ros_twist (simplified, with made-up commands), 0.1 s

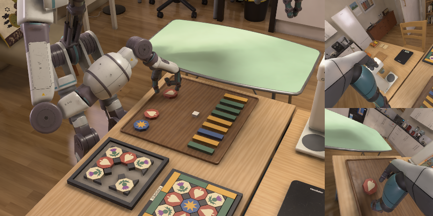R 380 154 58, 0 0 -100, 48 88 0, 42, tips 21 15 153, 21 101 154, 9 54 93. L 740 325 499, 0 0 -100, -100 0 0, 119, tips 22 14 152, 30 -130 154, 6 -130 154. Camera 1594 -889 1135, -62 52 -59, 65 76 -1

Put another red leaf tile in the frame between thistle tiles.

right_twist: {linear: {x: -0.025, y: 0.076, z: -0.020}, angular: {x: 0.00, y: -0.05, z: 0.13}}
right_gripper: {position: 0.042}
right_thumb: {thumb_x: 0.000, thumb_y: 0.000, thumb_z: 0.000}
right_index: {index_x: 0.000, index_y: 0.000, index_z: 0.000}
right_middle: {middle_x: 0.000, middle_y: 0.000, middle_z: 0.000}
left_twist: {linear: {x: 0.000, y: 0.000, z: 0.000}, angular: {x: 0.00, y: 0.00, z: 0.00}}
left_gripper: {position: 0.119}
left_thumb: {thumb_x: 0.000, thumb_y: 0.000, thumb_z: 0.000}
left_index: {index_x: 0.000, index_y: 0.000, index_z: 0.000}
left_middle: {middle_x: 0.000, middle_y: 0.000, middle_z: 0.000}
